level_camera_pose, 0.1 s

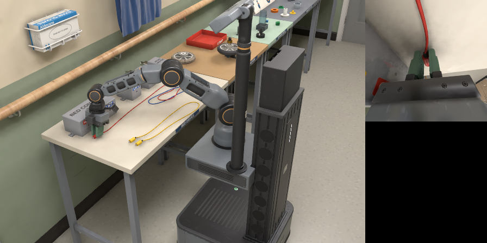R -408 1033 1529, -9 98 -16, 84 -1 -54, 14. Base. Camera 1052, -1 54 84, 100 2 0
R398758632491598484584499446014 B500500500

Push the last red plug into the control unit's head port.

R398757632491598484584499446000
